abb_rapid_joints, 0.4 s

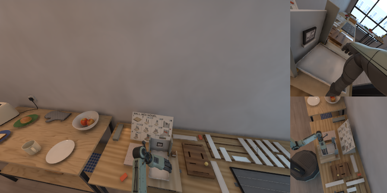R joints 28 -2 109 -40 -105 90, 353 -294 101, 6 -7 -100, -61 -79 2, 115, tips 19 -35 135, 28 147 134, 5 148 135, -16 147 131. Torso joints 757. Base. Head -30 33. Camera 105 -44 957, 73 -42 -55, -50 -87 0
MoveAbsJ [28.0,-1.9,108.7,-39.7,-105.1,89.9], vmax, fine, tool0;
g_MoveTo 115.2;
Set_thumb [19.0,-34.9,134.9];
Set_index [27.7,147.4,133.7];
Set_middle [5.2,147.7,134.6];
Set_ring [-15.9,147.2,130.7];
Set_torso [756.6];
Set_base [0.0,0.0,0.0];
Set_head [-29.7,33.1];

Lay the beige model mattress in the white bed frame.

MoveAbsJ [18.1,5.4,100.2,-39.4,-110.6,98.7], vmax, fine, tool0;
Set_thumb [19.5,-28.0,137.7];
Set_index [27.0,141.8,136.3];
Set_middle [5.2,144.8,135.9];
Set_ring [-15.9,145.5,132.3];
